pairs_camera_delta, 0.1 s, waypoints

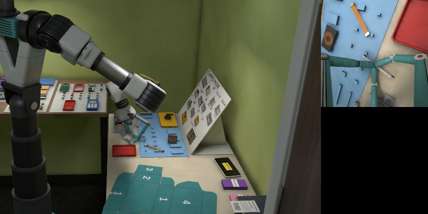R -97 172 1858, 35 87 35, -93 29 21, 1, tips 0 -6 163, 8 3 163, -7 3 164. Base. Camera 1677, 4 -92 -39

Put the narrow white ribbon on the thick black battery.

position x=+0 y=+0 z=+0 rotation rx=-0.6 ry=-0.1 rz=+0.1 grip=+13 thumb thumb_x=+0 thumb_y=-8 thumb_z=+4 index index_x=+4 index_y=+4 index_z=+4 middle middle_x=-6 middle_y=+4 middle_z=+5 | base forward=+0 left=+0 turn_left=+0.0
